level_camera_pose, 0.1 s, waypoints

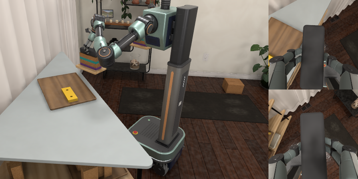R 106 539 2089, -28 94 19, 56 0 83, 51, tips 0 -34 145, 12 34 146, -12 34 146. L -282 539 1530, -29 94 19, 58 1 82, 51, tips 0 33 144, 12 -35 146, -12 -35 147. Base. Camera 1546, 3 48 87, 100 -5 0
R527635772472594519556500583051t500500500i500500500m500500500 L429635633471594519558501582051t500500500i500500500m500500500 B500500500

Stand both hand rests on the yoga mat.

R526634772472594519556500583037t500540483i500468490m500468490 L429634632471594520558501582037t500462485i500534490m500534490 B499500498
